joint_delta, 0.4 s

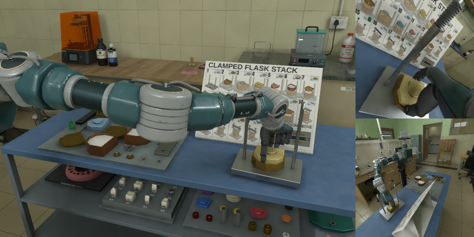R joints 115 100 -125 66 104 -44 -23, 387 -709 920, 0 0 -100, 96 -28 0, 70, tips 16 4 124, 23 88 125, 6 91 125, -10 43 56, -22 42 51. Torso joints 707. Base. Camera -450 -696 1397, 86 29 -41, 31 -95 -2

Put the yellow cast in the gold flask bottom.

R498502498501502504498485t501531497i499484499m499484498r500500500l501499500 B500500500
